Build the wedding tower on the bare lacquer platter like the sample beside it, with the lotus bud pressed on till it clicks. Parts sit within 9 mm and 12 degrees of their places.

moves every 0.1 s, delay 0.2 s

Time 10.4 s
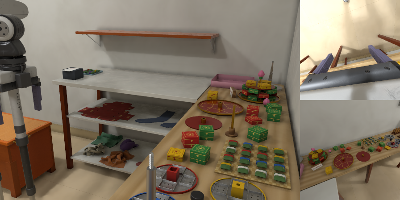C516 R411561427500600501548499588110e324523431

hold
B501501500
B504504501
B508508502
B512512503
B516516503
B520520504
B524523505
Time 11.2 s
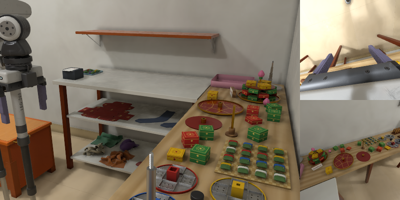C516 R416561429500600501547499588110e329523432

B527527506
B530530507
B533533508
B536535508
B538537508
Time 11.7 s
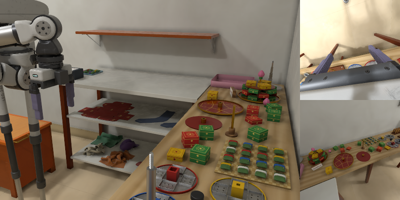C516 R436561436500600501546499589110e349523438

B540540509
B541542509
B543543510
B544544510
B545545510
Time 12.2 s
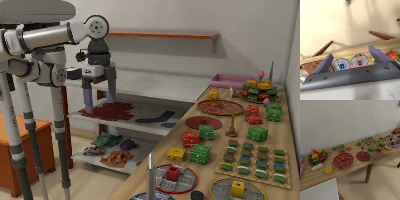C516 R467561449500600501543499590110e380523448

B545545510
B545545510
B544544510
B544544510
B543543510
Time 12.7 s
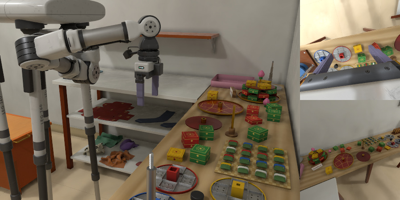C516 R507561468500600501539499592110e423522464

B542541509
B539539509
B537537508
B535535508
B533532507
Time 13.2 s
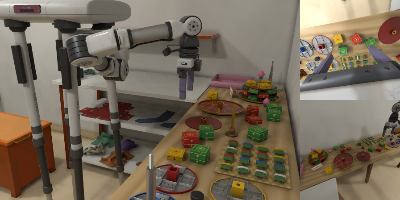C516 R537562483500600501536500593110e449522475

B529529507
B526526506
B523523505
B519519504
B515515503
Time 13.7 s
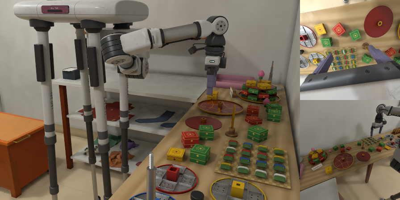C516 R563561497500600500533500594110e477522488

B511511502
B507507502
hold
hold
hold
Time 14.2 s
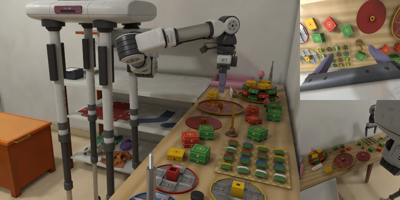C516 R572562502500600500532500595110e485522491

hold
hold
R508505500500504500500
R517510500500508500500
R526516499499512500500
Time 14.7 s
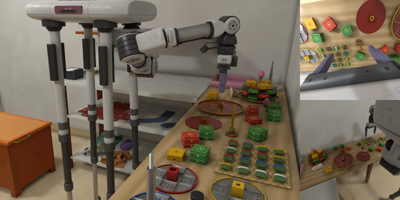C516 R572561502500600501532499595110e485523491

R532520499499515500460
R535523500500517500460
R535526500500518500460
R535528500500518499500
R536528500500517499500
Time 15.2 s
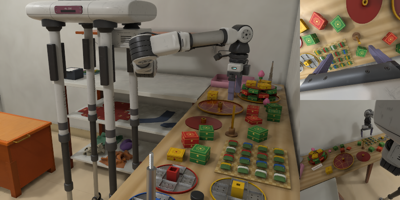C516 R588572502499600500556500583110e502524490

R535529499500517499472
R533529499500516499500
R527525500499513499500
R521521500499510500500
R513518500500506500500
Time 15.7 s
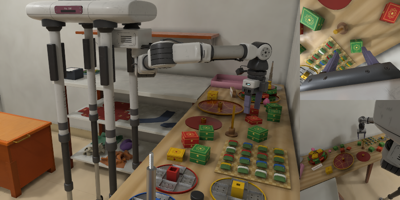C516 R604586501500600501578500563067e515529490

R507518500500503499500
R503517500500502499500
R501514500
R500510500
R500506500
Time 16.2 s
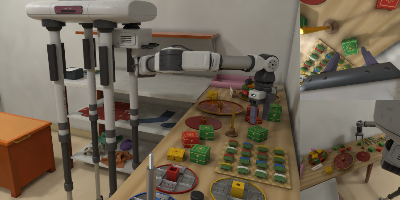C516 R611597501500600500584500554066e522534490

R500503500
hold
hold
hold
R500507499500499500497
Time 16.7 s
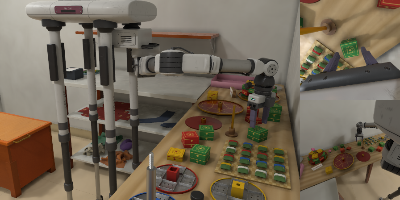C516 R611599501500600500584500554066e522535490

R501513499500499500496
R501517499
R501515500500500500497
R500511500
R500506500500500500497
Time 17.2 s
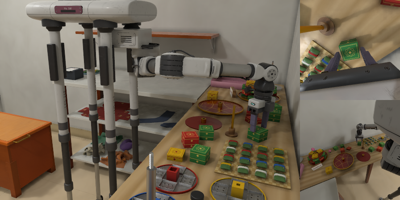C516 R611606501500600500584500555059e523538490

hold
R500500500500500500497
hold
R500500500500500500497
R500498500
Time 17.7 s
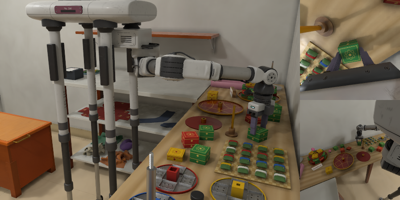C516 R611607501500600500584500555054e523539490

R500488501
R499477506
R498476523
R497481540500501500500e503482505
R497486550
R496489552500501500500
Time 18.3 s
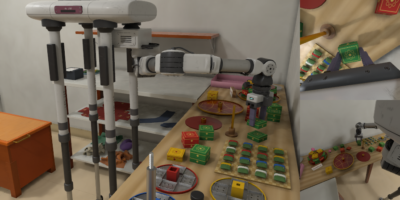C516 R611599507500600500584500554053e523535490

R496491553500501500500
R496493553500502500500
R495496554
R495497554
R496498553501501500500
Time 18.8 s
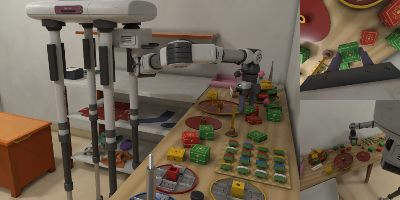C516 R609594535500600499585500552053e529528494

R496500553
R496503553500501500500
R496504551500501500500
R497505543500501500500
R497505534501501500500
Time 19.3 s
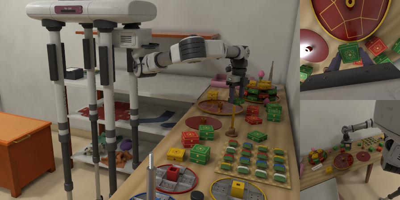C516 R607594564500600499586500551053e542525502

R498508522
R499512512
R500514505
R500513501
R500509500
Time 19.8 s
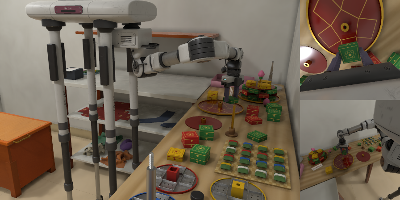C516 R607599578500600500587500549053e551525508

R500506499
hold
R500501500
hold
hold
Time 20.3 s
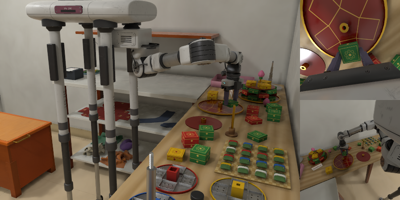C516 R607603578500600500587500549053e552528508

R500505499
R500510499
R500514500
R500515500
R500511500
R500507500500501500514
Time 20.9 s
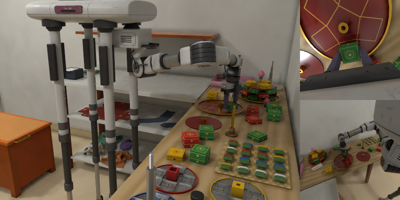C516 R607608577500600500587500549053e553530508

hold
hold
hold
hold
hold
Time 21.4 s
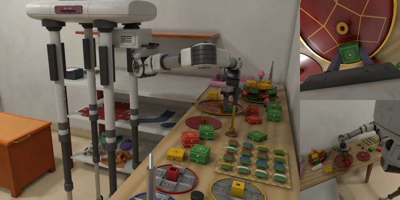C516 R607610577500600500587500549059e554531508

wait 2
R500488498
R500477493
R501476477500499500500
R503482460
R505487450500499500500
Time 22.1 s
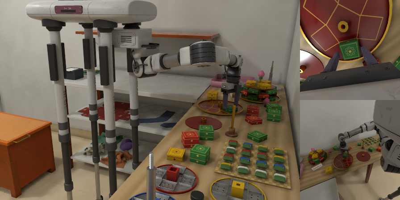C516 R607605576500600500587500549067e552529507

R505491447
R504493448499498500500
R504495447
R504497447500499501500
R504499447500499501500
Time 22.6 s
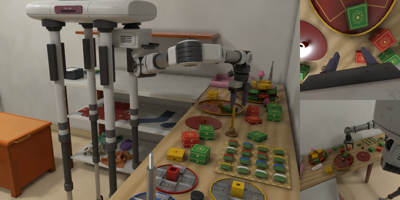C516 R608598551500600500586500551067e537528498

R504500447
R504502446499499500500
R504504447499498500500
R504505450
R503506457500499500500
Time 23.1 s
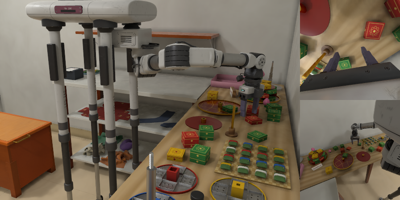C516 R610598519500600500585500553067e525532492

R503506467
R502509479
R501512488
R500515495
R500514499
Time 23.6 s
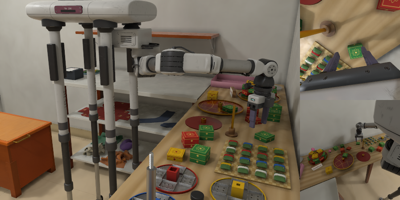C516 R611601502500600500584500555067e523535490

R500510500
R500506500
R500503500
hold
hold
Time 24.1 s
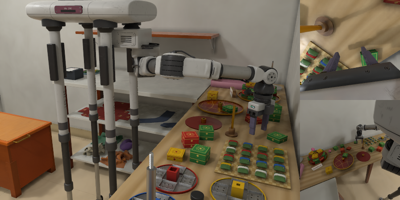C516 R611607500500600500584500554067e523538490

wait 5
R500499500
R500497500
R500490500
R500482500
R500477500
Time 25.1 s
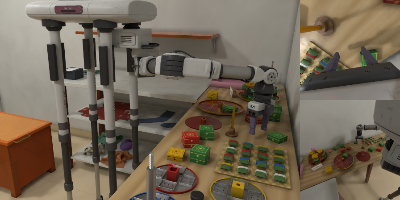C516 R611606501500600500584500554067e523538490

R500476500
R500482500
R501488500
R500495500
hold
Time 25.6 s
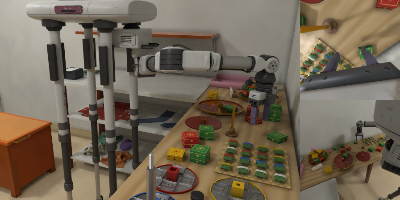C516 R611596501500600500584500554067e522533491

R500500500
hold
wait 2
R507501499496500497500
R514501498492500494500
R521502498489501492500
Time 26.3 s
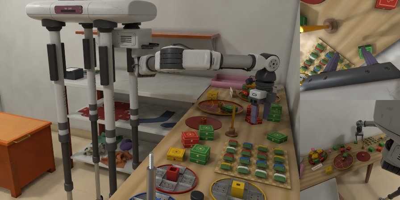C516 R612595500500600499584500554067e523532491

R525504497486501490500
R527505497484501489500
R526505496484501490500
R523506497487501491500
R518506498490501493500
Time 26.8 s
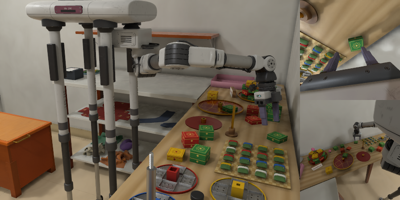C516 R624597499516596475585500553067e527529493

R511509499493501495500
R507512500496500497500
R503515499498500499500
R500514499
R499511500
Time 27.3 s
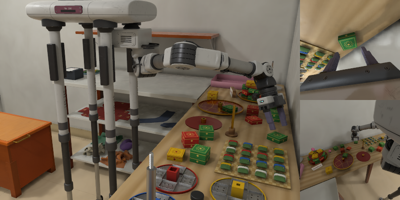C516 R631602498524589461585500552067e533530495

R500507501
hold
hold
hold
hold
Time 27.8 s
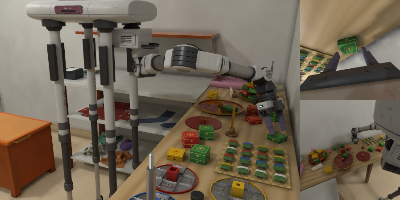C516 R631606498524589461586500552067e534532495

R500506498500499500497
R500511497501499500496
R500514498
R499513499
R500510500500500500497
R500505500
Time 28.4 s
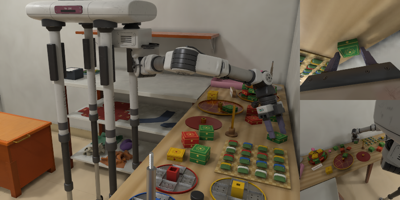C516 R631611497524589462585499552063e534534495

R500502501500500500497
hold
R500500500500499500497
hold
R500499500500500500497
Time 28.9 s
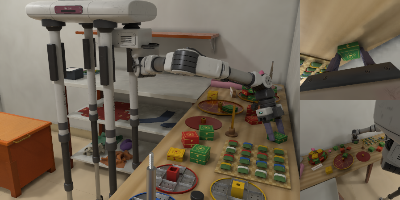C516 R631613497524589462585499553055e534535495

R500498500
R500488501499501501500
R497478504499502501500
R490474517500508500500
R483478528500514500500
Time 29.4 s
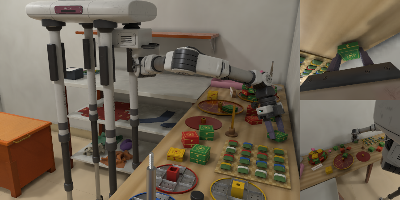C516 R631608498523589461586501552053e534532495

R480483536500517500500
R478487538500518500500
R477490538500518500500e510501505
R477491538500518500500e513506505
R478493538500518500500
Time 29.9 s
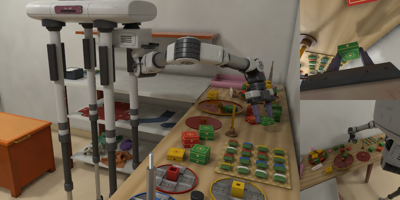C516 R621599514512589456596500527053e537525499

R478493539500518500500
R477495539501518500500
R477496538501518500500
R478496539500518501500e517491516
R478497539500518501500e518489518
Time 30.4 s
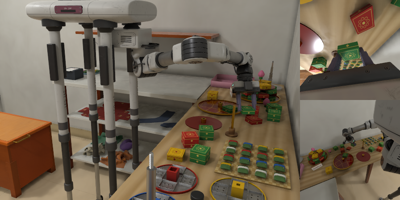C516 R609596535498589455600500494053e544525503

R478498539500518500500
R478499539500518500500
R477500539501518500500
R478501540501518500500
R478501539500518500500
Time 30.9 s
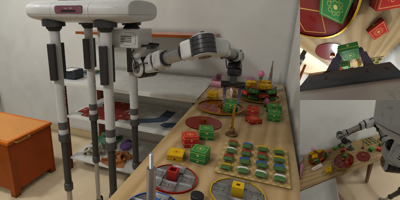C516 R598595556483589458592500462053e553522511

R479502537500517500500
R482502531500515500500
R486503524501512501500
R492507516501507501500
R496511509500504500500
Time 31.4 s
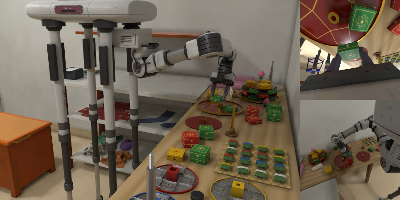C516 R587595575471589465577500436053e561522519

R498513504
R499513501
R500510500501500500500
R500506500
hold
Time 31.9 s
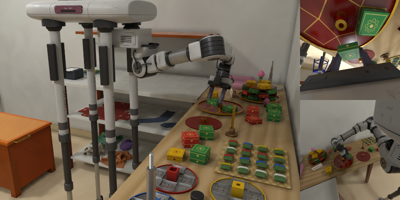C516 R586601579469589467573500432053e564525521

R500501500
hold
hold
R500505500
R500511501
R500515501500499500500
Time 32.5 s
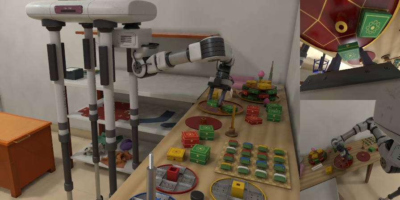C516 R586603579469589467573501432053e565526521

R500515501
R500511500
R500507500500500500513
hold
hold
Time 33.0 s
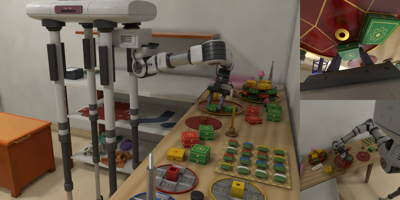C516 R586609579469589467574501433053e566530521

hold
hold
hold
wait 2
R500487498
R498475494500499499500
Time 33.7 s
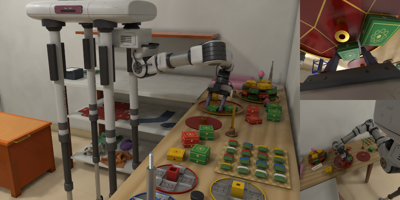C516 R586610579469589467574501432066e567530521

R493473478503495497500
R488478461505491496500
R485483451507489495500
R484487449507488495500
R483490448507488496500
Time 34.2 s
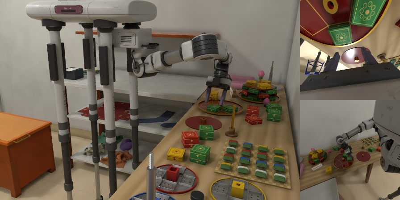C516 R582599567477592469580500440066e555523512

R483492448508488496500
R483493448508488496500
R483495448508487497500e423520476
R483497448508487497500
R482499448508488497500
